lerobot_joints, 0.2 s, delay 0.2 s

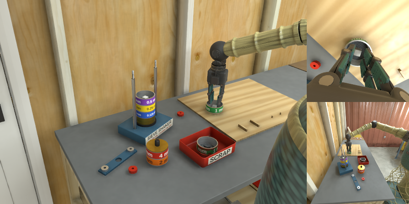R joints 109 42 50 79 -70 -68 -99, 869 -376 69, 0 -1 -100, -80 -61 1, 25. Torso joints 637. Camera -89 432 718, 78 -40 -48, -46 -89 0
{"j1.pos": 109.2, "j2.pos": 42.5, "j3.pos": 49.9, "j4.pos": 79.4, "j5.pos": -70.0, "j6.pos": -67.7, "j7.pos": -99.4, "grip.pos": 23, "t1.pos": 637.3}

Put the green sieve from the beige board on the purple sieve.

{"j1.pos": 109.2, "j2.pos": 42.4, "j3.pos": 49.8, "j4.pos": 79.4, "j5.pos": -69.9, "j6.pos": -67.6, "j7.pos": -99.4, "grip.pos": 58, "t1.pos": 637.4}
